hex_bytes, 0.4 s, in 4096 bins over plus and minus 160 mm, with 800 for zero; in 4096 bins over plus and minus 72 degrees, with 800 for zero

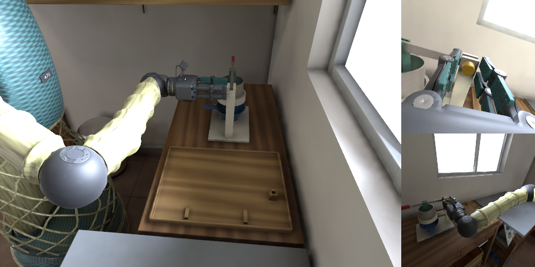R 59 445 796, 99 0 -12, -12 1 -99, 36. Base. Camera 655, -1 62 78, 100 2 0

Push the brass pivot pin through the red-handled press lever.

80D80570A800800800A8B800800800
